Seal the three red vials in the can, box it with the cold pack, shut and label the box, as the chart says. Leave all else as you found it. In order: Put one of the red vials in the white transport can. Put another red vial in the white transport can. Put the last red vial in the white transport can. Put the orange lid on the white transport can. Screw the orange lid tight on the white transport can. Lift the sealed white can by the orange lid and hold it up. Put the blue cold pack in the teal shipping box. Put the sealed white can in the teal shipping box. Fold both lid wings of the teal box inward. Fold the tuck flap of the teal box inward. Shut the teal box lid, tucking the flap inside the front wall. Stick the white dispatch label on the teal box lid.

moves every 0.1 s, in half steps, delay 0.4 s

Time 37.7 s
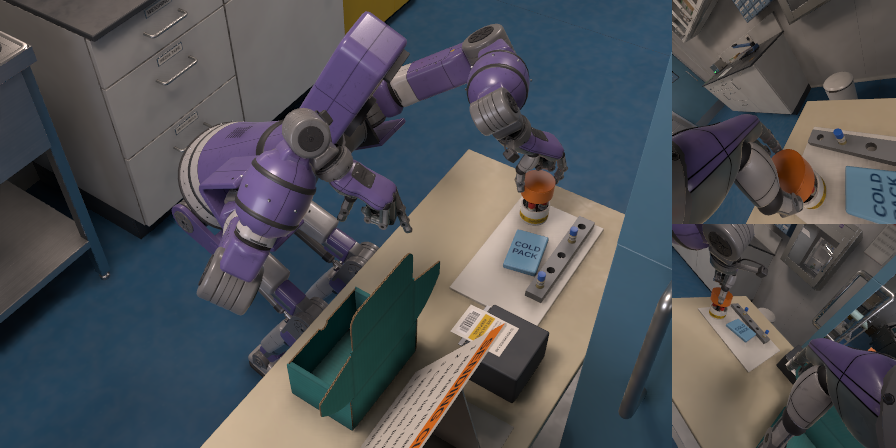C547 R498768501500600500596500472072t515488623i516606624m506544574r490540566e436775477 L579796548500600500403500475037t515489624i515418625m506455563r490457556e561765615

L500518500
L500516500
L500516500
L500510500
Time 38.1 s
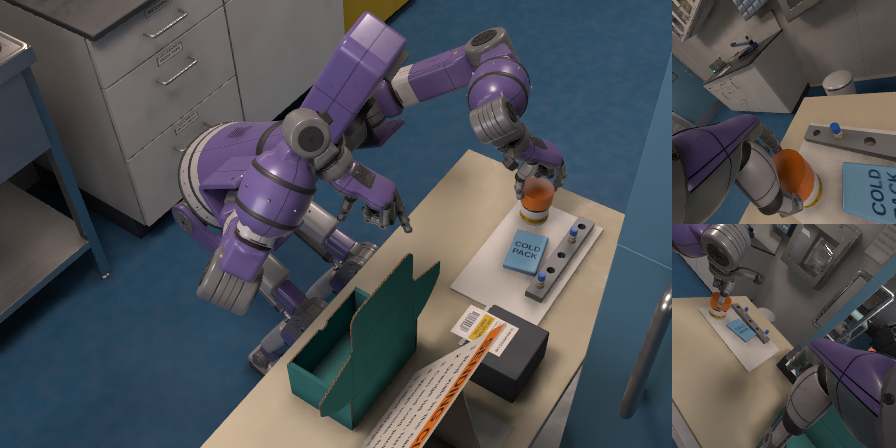C547 R498768501500600500596500472072t515488623i516606624m506544574r490540566e436775477 L579801548500600500403500475037t515489624i515418625m506455563r490457556e563767615

hold
hold
hold
R500502500 L500504500
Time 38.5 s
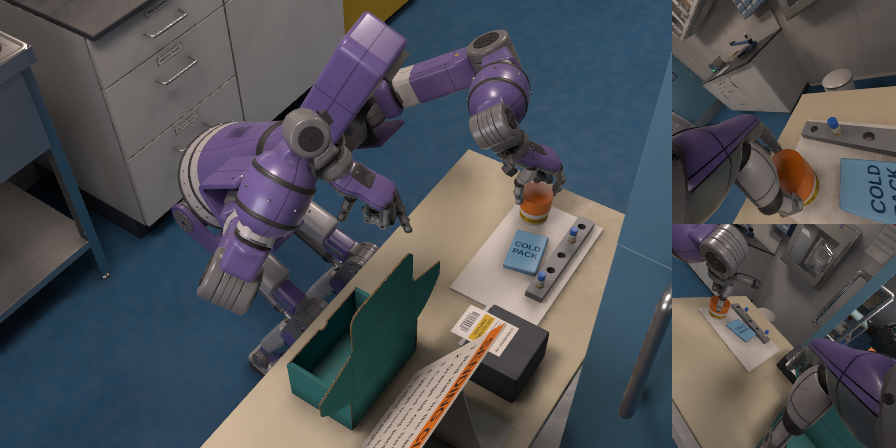C547 R498768501500600500596500472072t515488623i516606624m506544574r490540566e436775477 L579803548500600500403500475037t515489624i514418625m506455563r490457556e563769616

Re496498500 Le498492501
R502502499e491494500 L500506500e499488503
Re488492499 Le499488503
Re486492498 Le501488502
Re482488500 Le501484502
Re478486500 Le499480503
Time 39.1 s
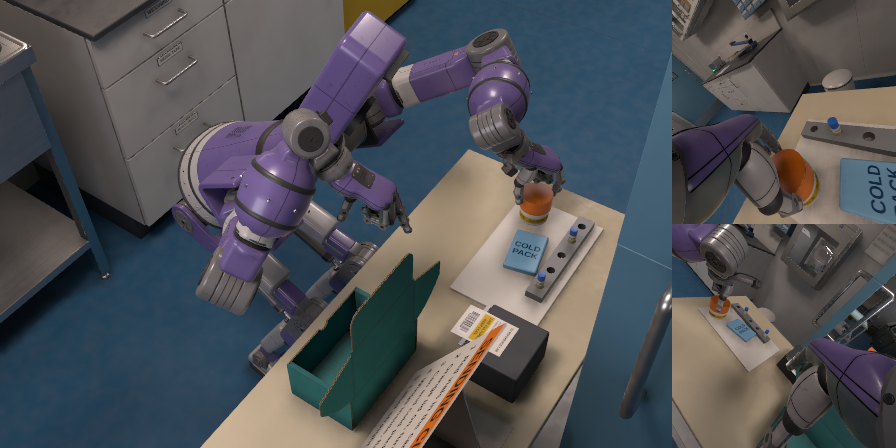C547 R498768501500600500596500472072t515488623i516606624m506544574r490540566e435775476 L579803548500600500403500475037t515489624i515418625m506455563r490457556e563767616

Re478484500 L502508499e499480503
Re474482501 Le498478501
Re474482501 Le498478501
Re474482501 Le498478501
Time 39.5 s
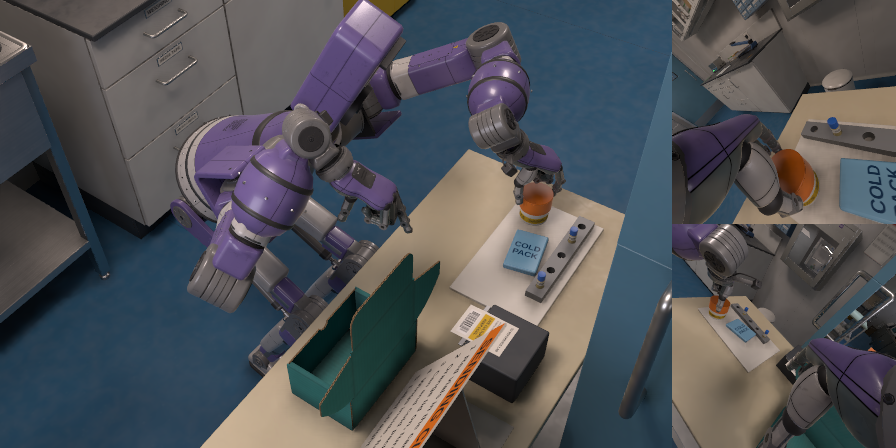C547 R498768501500600500596500472072t515488623i516606624m506544574r490540566e432772476 L579803548500600500403500475037t515489624i515418625m506455563r490457556e563764617

Re472478502 Le498476501
Re471476505 L500508500e498476501
Re471474505 Le496474502
Re476476505 L500506500e497478499
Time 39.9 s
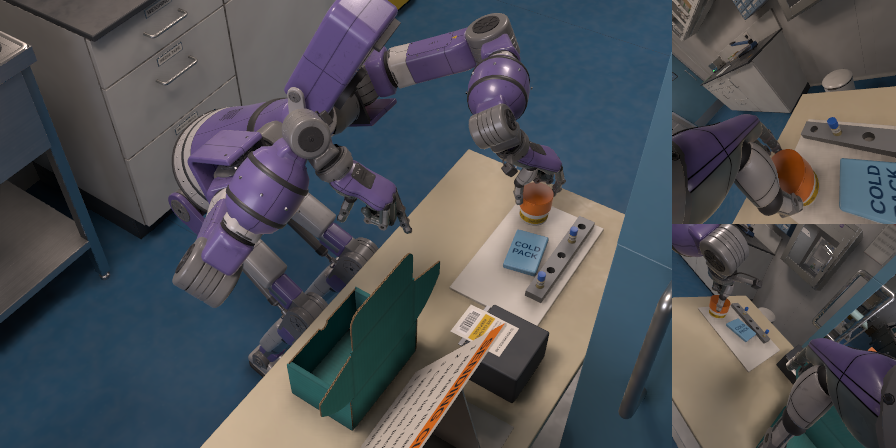C547 R498768501500600500596500472072t515488623i516606624m506544574r490540566e426768477 L579803548500600500403500475037t514489624i514418625m506455563r490457556e562758617

Re476474505 Lt504466493e497478499
Re474472506 Le496476497
R500500500e474472506 Le495474498
Re478476506 Le496478497
